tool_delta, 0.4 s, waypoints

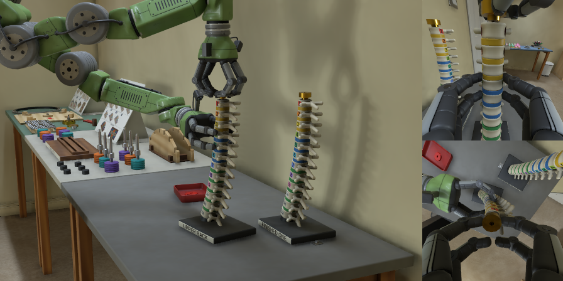R 16 171 1449, 0 100 0, 79 0 -61, 23, tips 19 -20 131, 18 19 131, -18 11 128, -18 -10 128. L 20 272 1471, 53 17 -83, -84 0 -54, 29, tips 19 22 146, 18 -23 146, -18 -24 146, -18 23 146. Base. Camera 520, 0 19 98, 100 1 0

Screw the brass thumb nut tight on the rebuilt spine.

R507487501500500605485t500503499i500495498m500503502r500496502 L500500500500500500485t500486495i499522491m499522492r499479492 B500500500
